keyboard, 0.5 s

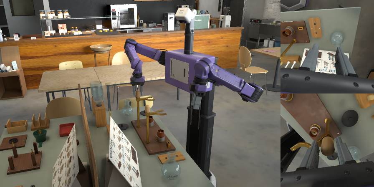R -28 626 1634, 1 100 1, -99 1 14, 40. L 278 528 1192, -15 99 -1, 4 0 -100, 40. Base. Camera 917, -1 36 93, 100 2 0

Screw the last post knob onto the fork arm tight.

R> k1 q55
